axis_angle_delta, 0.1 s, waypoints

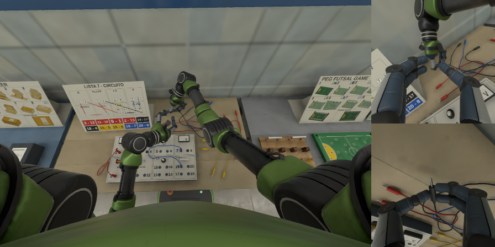R 604 49 48, 0 0 -100, 62 -79 0, 6, tips 0 -12 128, 12 11 130, -12 12 130. L 459 82 216, 91 -23 -33, -38 -78 -50, 23, tips 0 21 145, 12 -19 146, -12 -19 147. Base. Head 0 62. Camera 96 0 825, 47 0 -88, 0 -100 0

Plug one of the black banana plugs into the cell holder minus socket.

right position: 0.2 -1.0 0.1; rotation: 0.00 -0.01 -1.00 9.8; gripper: 0.0; thumb: 0.0 0.5 -0.3; index: 0.0 -0.4 -0.3; middle: 0.0 -0.5 -0.2
left position: -0.1 0.0 0.0; rotation: -0.62 0.62 -0.48 0.7; gripper: 2.3; thumb: 0.0 0.0 0.0; index: 0.0 0.0 0.0; middle: 0.0 0.0 0.0
base: 0.0 -0.1 0.0
